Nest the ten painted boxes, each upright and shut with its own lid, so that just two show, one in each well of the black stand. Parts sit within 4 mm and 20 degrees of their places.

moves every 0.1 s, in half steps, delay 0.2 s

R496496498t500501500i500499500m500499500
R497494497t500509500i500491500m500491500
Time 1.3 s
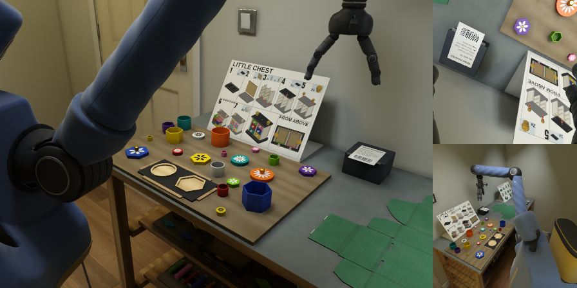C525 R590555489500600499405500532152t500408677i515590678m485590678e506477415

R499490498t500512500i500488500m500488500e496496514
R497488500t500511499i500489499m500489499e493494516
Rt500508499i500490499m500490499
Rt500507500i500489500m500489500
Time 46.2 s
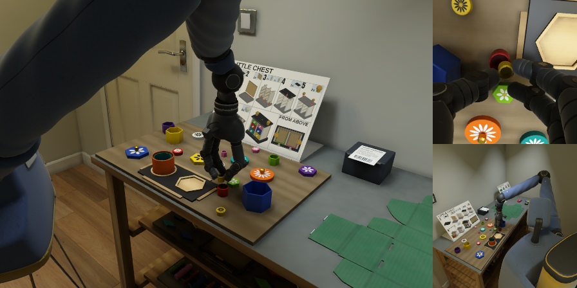C525 R508615452499600501425498566010t500483676i515517678m485514677e497485350

R500510500
R497512500
hold
R498500501t500503499i500495499
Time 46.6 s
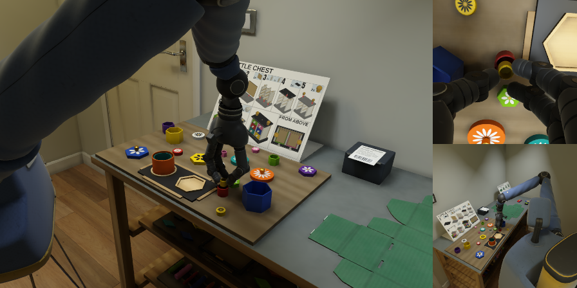C525 R509618451497600502424497565010t500483676i515517678m485513677e499487349

Rt500502499i500496499m500501500
hold
Rt500498499i500502499m500503500
Rt500498499
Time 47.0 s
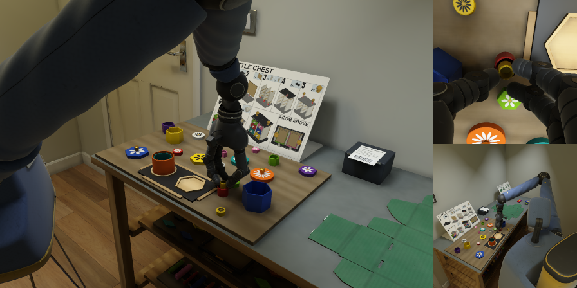C525 R509619451497600502425497566010t500483676i515517678m485513677e499488349

Rt500497499m500503500
Rt500497499i500502499m500504500
Rt500496500i500503500
Rt500495501i500504501m500504501
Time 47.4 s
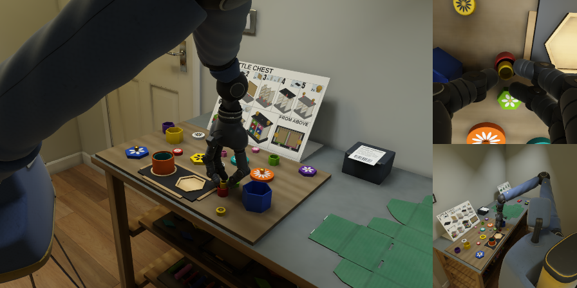C525 R509619451497600502425497566014t500481676i515519677m485516677e499488349

Rt500494501i500504501m500504501
Rt500494501i500504500m500504501
Rt500495501i500503500m500504501
Ri500503500
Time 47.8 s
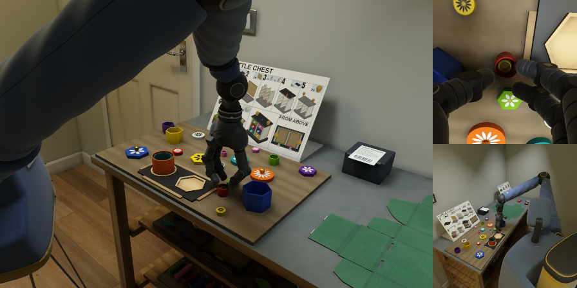C525 R509619451497600502425497566023t500475676i515522678m485520678e499488349

Rt500498500i500504500m500502500
hold
hold
R496486501499502498500m500501500
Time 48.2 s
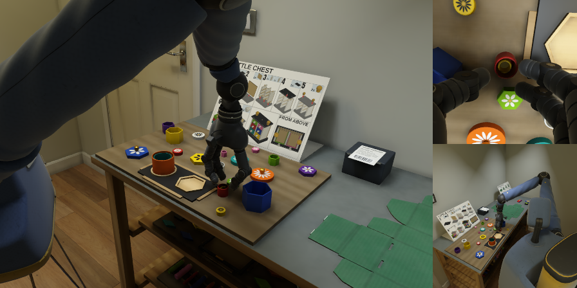C525 R509619451497600502425497566032t500471677i515526678m485524678e499488349

R496476498496500495500t500503500i500498500m500499500
R494468484498494494500m500501500e480476488
R493466467497488497500i500499500m500499500e480484462
R493476441500482500500i500499500m500502500e494520427
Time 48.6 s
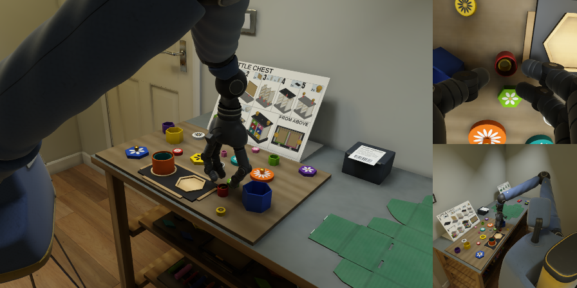C525 R509617450499600501425499566033t500471676i515528678m485525678e498486350

R492494424500476500500m500501500e500540412
R495510421500474500500
R494522435499478498500
R494528461497484500500
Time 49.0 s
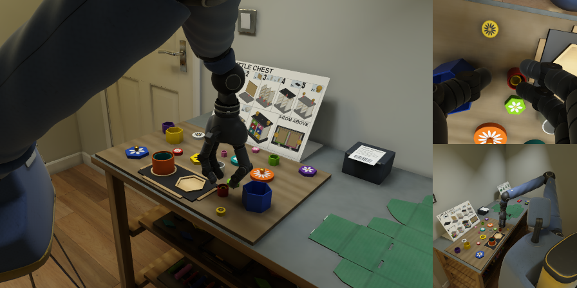C525 R508612439500600501417500556030t500473676i515526678m485525678e495488336

R496528483497490500500e516532484
R497518497e516528492
hold
R497496500500500500500
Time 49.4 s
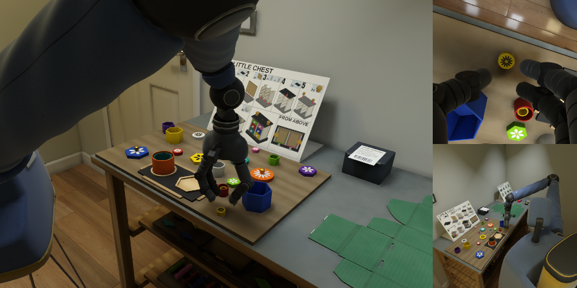C525 R507618429500600500410500544030t500473676i515526678m485525678e496494328

hold
R496500501500498500500
R494510502500486500500
R493520504500474500500
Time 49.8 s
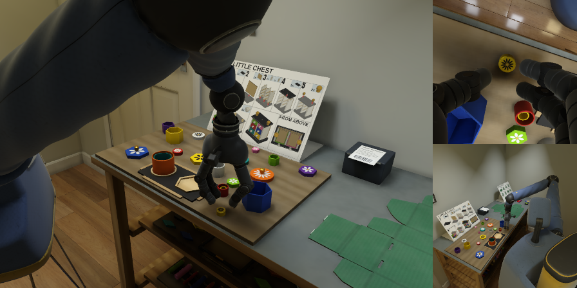C525 R507619429500600501410500544030t500473676i515526678m485525678e496495327

R494524502499480498500
R496522501
R498516501
R498508501
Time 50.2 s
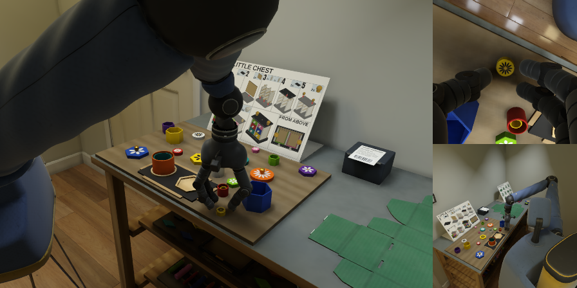C525 R506623429500600500405500532030t500473676i515526678m485525678e498497328

R498502501
hold
hold
Rt500504500i500496500m500495500
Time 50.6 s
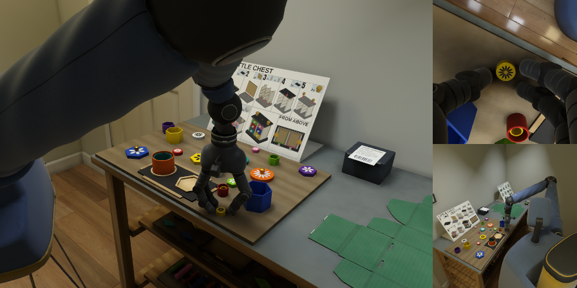C525 R506626429500600500405500532030t500473676i515526678m485525678e499498329

hold
Rt500505500m500495500
Rt500505500i500496500m500496500
Rt500505500i500496501
R496500501t500502499i500500501m500499500
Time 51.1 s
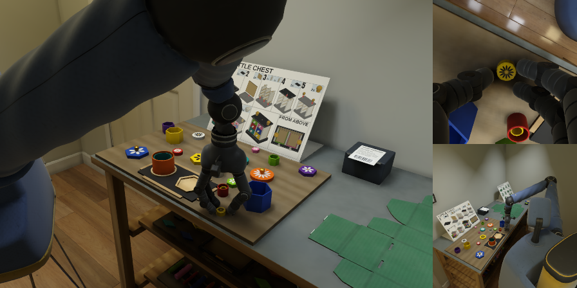C525 R507625429501600500405501532024t500475677i515523678m485521678e499498329

Rt500504499i500499500m500498500
hold
R496498501m500498499
R496496501
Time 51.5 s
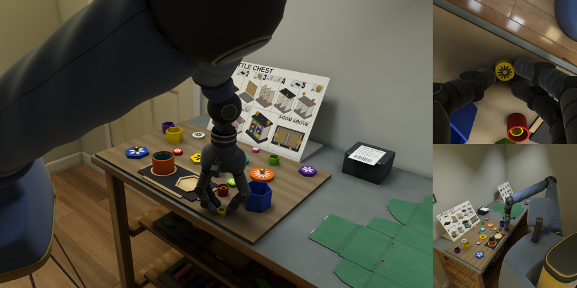C525 R507625429501600500405501532019t500478677i515520678m485518678e499498329

R498490501i500499499
R498484501i500498499e494494492
R497476503500498500500e491490492
R497466505500494500500e488486495
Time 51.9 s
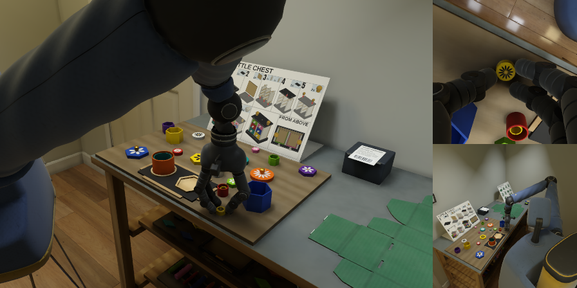C525 R506625429500600500405500532017t500479676i515521678m485517677e499498329

R500458518500490500500e489482506
R499456537500486500500e495476525
R500464557500482500500e504476549
R501478574500478500500e513480567
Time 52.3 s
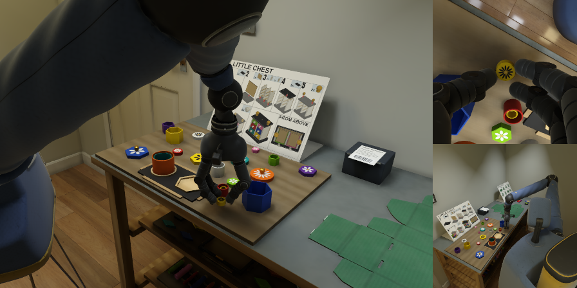C525 R507618432500600500404500527017t500479676i515520678m485517677e496494329

R503492576500478500500e517490571
R501498567500482500500e517496561
R499500552500486500500e514500545
R500500538502492499500e511502532
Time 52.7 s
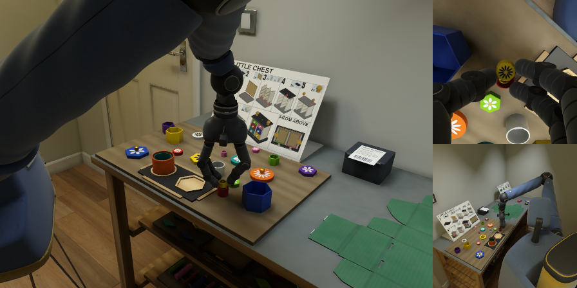C525 R507614446500600500401500512017t500479676i515520678m485517677e498489343

R499502524502496499500
hold
hold
hold
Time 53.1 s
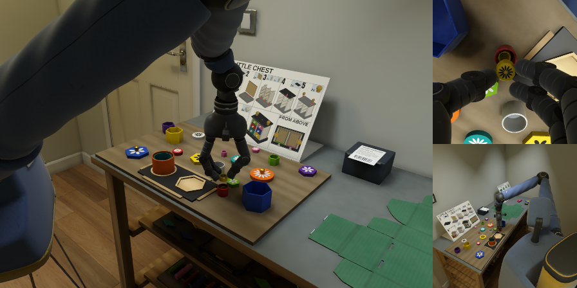C525 R508615453500600500400500507017t500479676i515520678m485517677e500488351

R498504494
R498510488
R498512488
R498510494
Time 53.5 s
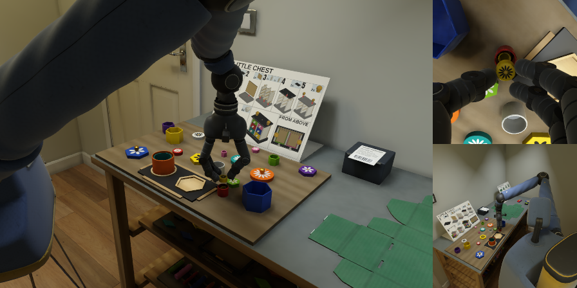C525 R508616453500600500400500507017t500479676i515520678m485517677e501489351

R497510500
R497510503
R498506501
hold
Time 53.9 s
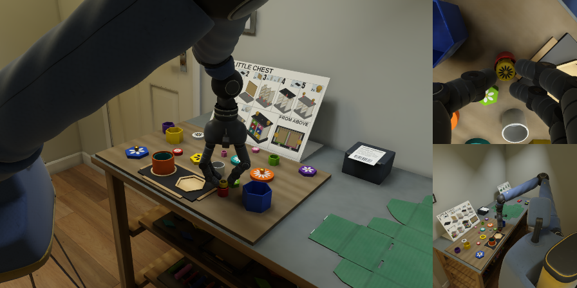C525 R508619451500600500400500507017t500479676i515520678m485517677e502490350

hold
hold
Rt500499500i500501500m500502500
hold
hold
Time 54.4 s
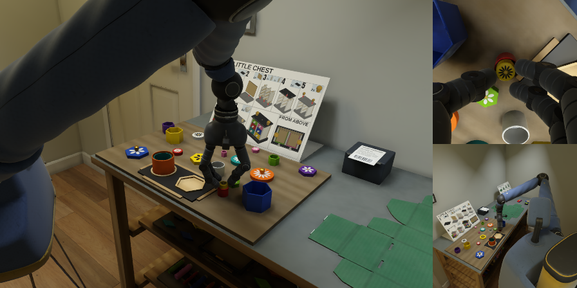C525 R508619451500600500400500507017t500479676i515520678m485517677e502491350

Rt500499499i500501499m500502500
Rm500502500
Rt500499500
Rt500498500i500502500m500502500
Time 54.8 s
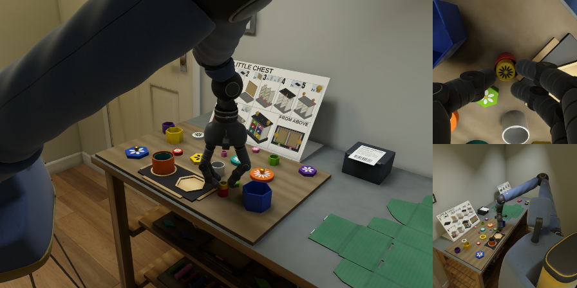C525 R508619451500600500400500507019t500478676i515522678m485519677e502491350

Rt500498500i500503500m500502500
Rt500498500i500503501m500502501
Rt500498501i500503501m500503501
Rt500497501i500503501
Rt500498500
R497496500t500499500i500499500m500502500
R496488501
R492480499
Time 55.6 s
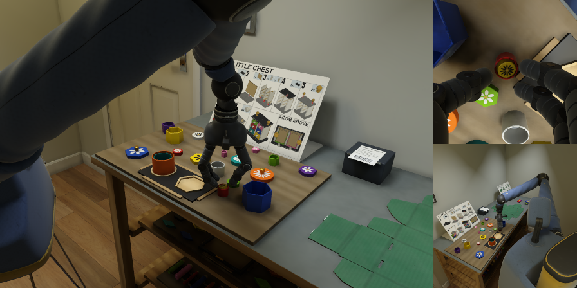C525 R508619451500600500400500507029t500474677i515526678m485523678e502491350

R481478495
R471484490e489490486
R471494490
R478502495
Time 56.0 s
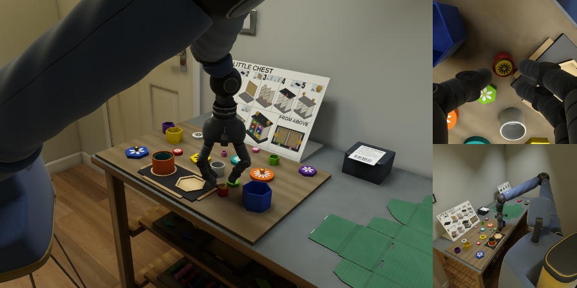C525 R506616451500600500400500507029t500473677i515525678m485525678e501490349

R487506497
R496508501
R498508501
R498506501
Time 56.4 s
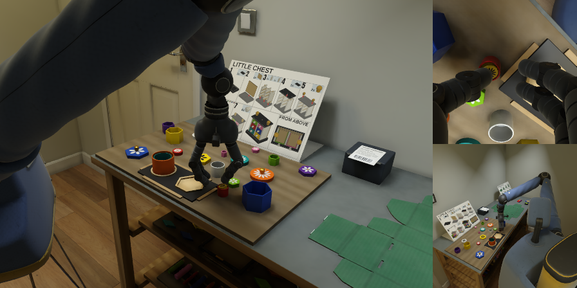C525 R502617449500600500400500507029t500473677i515525678m485525678e500489348

R497506500
R497506500
R498508501
R497506503
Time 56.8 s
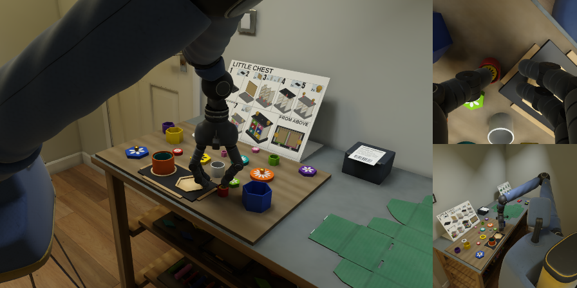C525 R502619449500600500400500507029t500473677i515525678m485525678e501490348

R496504501
hold
R496502501
R494502502
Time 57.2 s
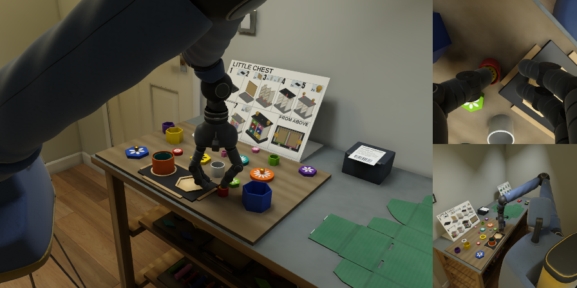C525 R502619449501600500400501507028t500474676i515525678m485525678e501490348

R494502502
R494502502
R494502502t500500501
R494500502
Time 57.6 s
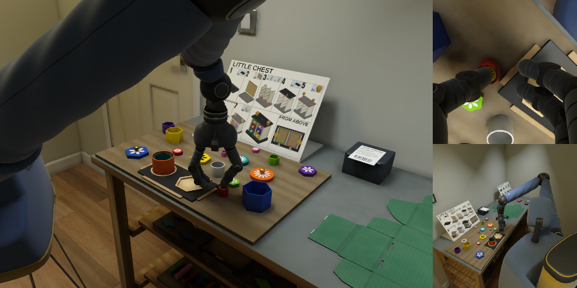C525 R502619449501600500400501507029t500474676i515525678m485525678e501490349

R496494501
R500488503
R512478505
R523476509
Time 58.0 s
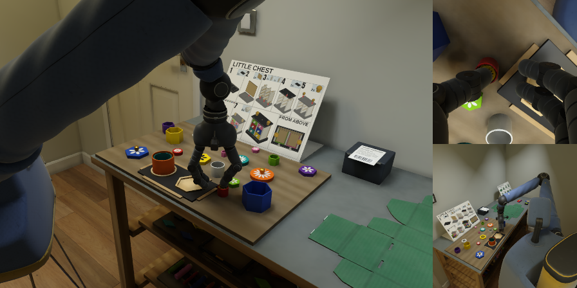C525 R502619449500600500400500507029t500473677i515525678m485525678e501490349

R527488511e501498507
R523504509
R514508507
Rt500500499
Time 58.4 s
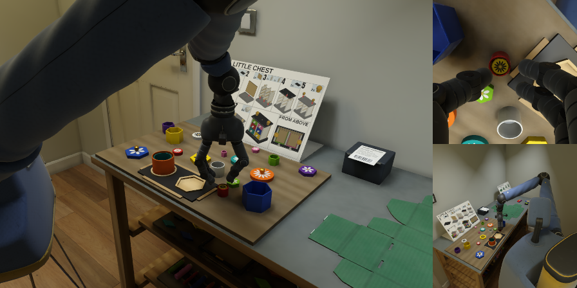C525 R507616451500600500400500507029t500474677i515525678m485525678e500489349

hold
hold
hold
hold
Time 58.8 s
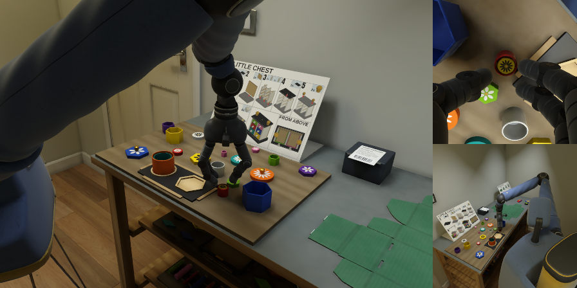C525 R508617452500600500400500507029t500474676i515525678m485525678e501490350

R497490500t500495500i500504500m500505500
R497484500
Ri500504500m500504500
Rt500499500
R498498501
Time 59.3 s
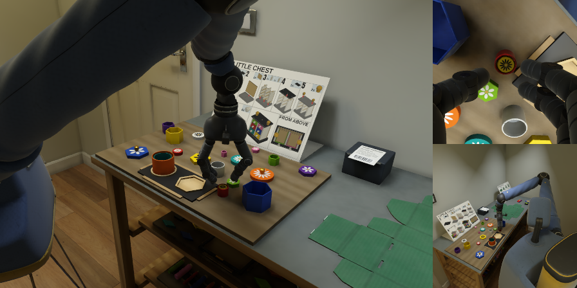C525 R508615451500600500400500507036t500470676i515528678m485529678e501489349

hold
R498500501
R498510501
R498522501
R496522501
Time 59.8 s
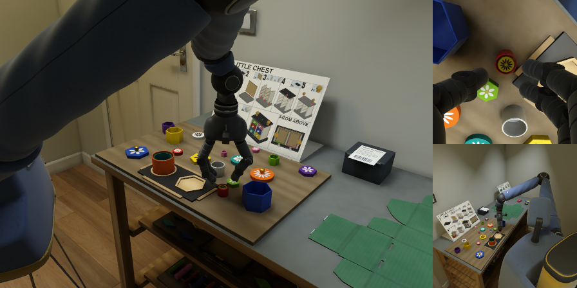C525 R508616451500600500400500507038t500469676i515529678m485529678e501489349

R496514501
R498510501
R498512501
R497510500
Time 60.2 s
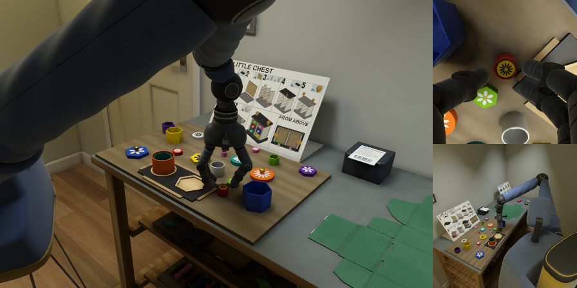C525 R508620452500600500400500507038t500469676i515529678m485529678e503491350

R497506500
hold
hold
R497498503
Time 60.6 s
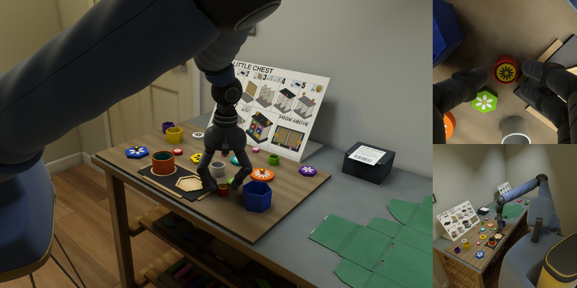C525 R508623451500600500400500507038t500469676i515529678m485529678e504493351

hold
R498498501t500503500i500496500m500496500
Rt500504500i500495500m500495500e497498500
Rt500504500m500495500
Rt500504500i500495500m500495500
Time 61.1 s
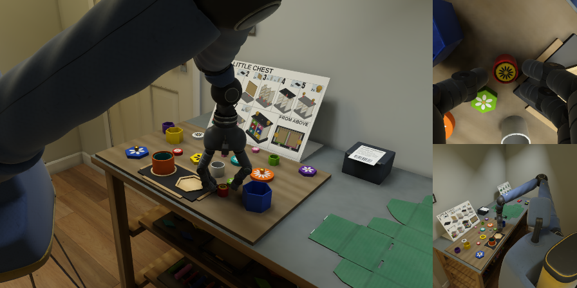C525 R508623452500600500400500507037t500470676i515529678m485529678e504493351

Rt500500501i500499500m500499500
Rt500503499i500497499m500497499
Rt500505499i500496499m500496499
R497494500t500506498i500495499m500495499
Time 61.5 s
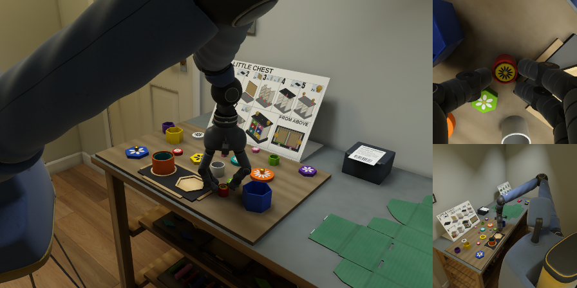C525 R508623452500600500400500507027t500474676i515524678m485523678e503492351

R497492500
R497488503t500504499i500494499
R497482505
R496474514500502500500
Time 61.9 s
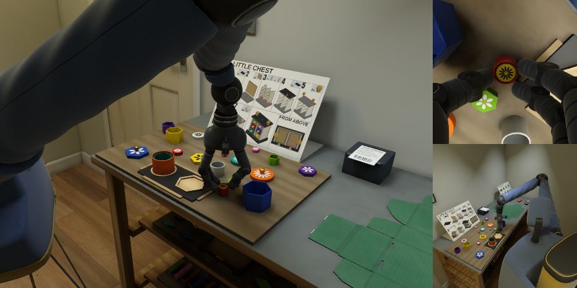C525 R508622451500600500400500507022t500476676i515523678m485519677e503492351

R494468528500506500500m500499500
R493464545500512500500
R491464559498518501500t500503499i500495498e498482551
R489464571498520501500t500502500i500496499m500501500e498482564
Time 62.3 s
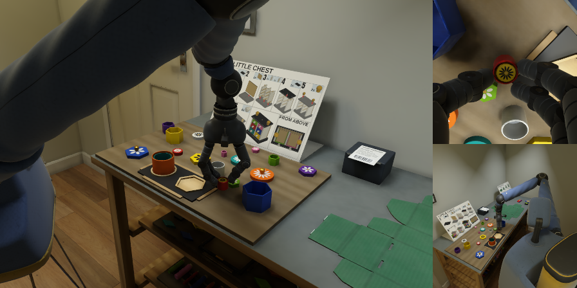C525 R507618454500600501400500509022t500476676i515523678m485518677e502490353

R488466577500520500500e499486565
R489472571502520499500e500494560
R490480560500516500500e502498550
R493494545500512500500t500501500i500497499m500501501e506504539
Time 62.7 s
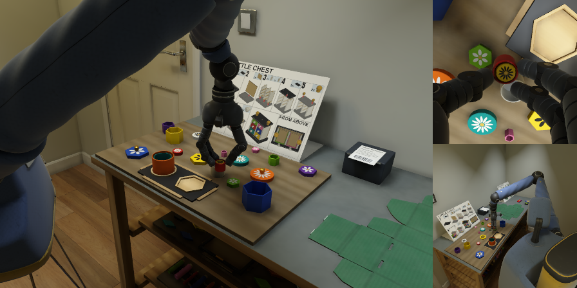C525 R506610468500600500403500523022t500476676i515523678m485518677e501486365

R494504528
R496506514502504499500m500502500
Rm500501500
Rt500501499i500498499
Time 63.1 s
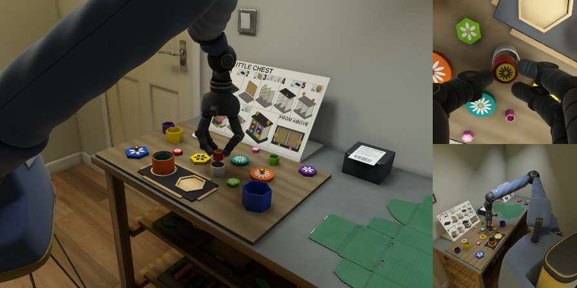C525 R505609478500600500405500531023t500475677i515523678m485520678e501485375

hold
hold
R498506501t500503499i500496499m500499500
R497512500t500505499i500495499m500497499
